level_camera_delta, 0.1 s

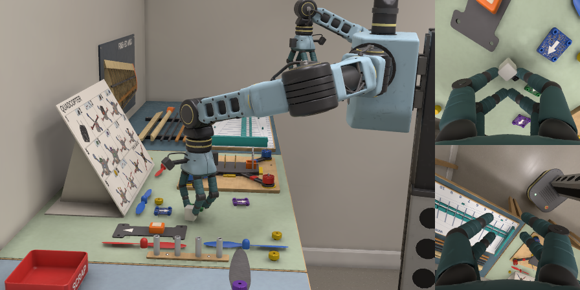R 299 254 1959, 0 100 0, 45 0 -89, 42, tips 19 -29 131, 19 29 131, -19 29 131, -19 -29 131. L -35 473 1234, 1 100 0, -51 0 86, 24, tips 19 20 131, 19 -21 131, -19 -6 127, -19 7 127. Base. Camera 509, 1 26 97, 100 -2 0

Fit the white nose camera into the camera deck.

R500500500500500500500t500499501i500500500m500500500r500500500 L515475531500514500485t500487496i500519493m500504498r500496498 B500500500
